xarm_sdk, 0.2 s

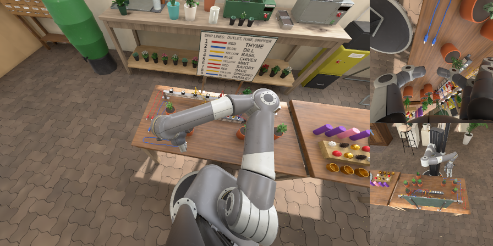R 213 358 183, 32 -8 -94, 69 70 17, 24, tips 0 -25 158, 30 121 160, 0 22 160, -30 124 157. Base. Head 35 61. Camera -6 195 859, 40 28 -87, 57 -82 0
arm.set_servo_cartesian([213.1, 358.3, 183.1, 169.7, 16.2, 132.8])
arm.set_gripper_position(133)
arm.move_thumb(0.0, -24.8, 157.5)
arm.move_index(30.3, 121.0, 160.3)
arm.move_middle(0.0, 22.4, 159.9)
arm.move_ring(-30.3, 124.4, 157.0)
base.move(0.0, 0.0, 0.0)
head.move(35.1, 60.8)

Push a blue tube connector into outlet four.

arm.set_servo_cartesian([208.6, 362.3, 138.2, 169.2, 19.4, 138.6])
arm.set_gripper_position(136)
arm.move_thumb(0.0, -24.7, 157.6)
arm.move_index(30.3, 125.4, 156.0)
arm.move_middle(0.0, 22.5, 159.9)
arm.move_ring(-30.3, 124.5, 156.9)
base.move(0.1, 0.0, 0.0)
